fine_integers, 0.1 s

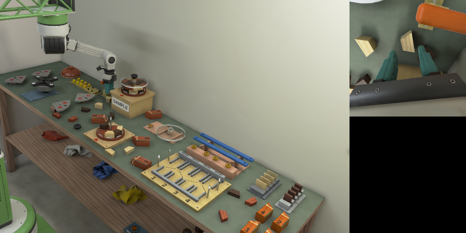R 814 199 86, 0 0 -100, 90 43 0, 44. Base. Camera -529 -1588 1126, 66 58 -48, 70 -71 10
81360,19899,8634,16743,26581,-55,4391,0,0,0

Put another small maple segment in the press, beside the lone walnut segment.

81494,19899,8364,16691,26582,9,4391,0,6,-1
